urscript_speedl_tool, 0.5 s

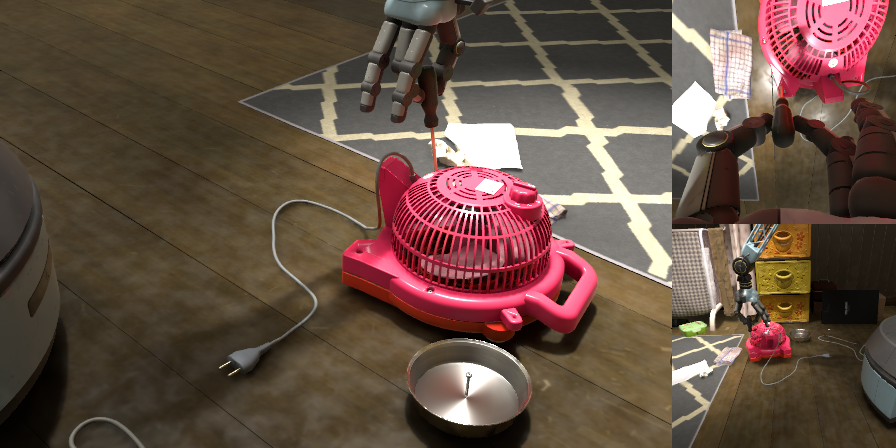R 140 453 1113, 5 100 -3, -72 2 -70, 19, tips 0 -24 175, 30 96 176, 0 18 177, -30 96 176. Camera 707, 1 53 85, 100 -1 0

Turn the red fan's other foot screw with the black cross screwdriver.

speedl(in_tool([0.002, 0.000, 0.000, 0.00, 0.00, 1.53]), a=5)
rq_move(248)
set_thumb([0.000, 0.000, 0.000])
set_index([0.000, 0.000, 0.000])
set_middle([0.000, 0.000, 0.000])
set_ring([0.000, 0.000, 0.000])
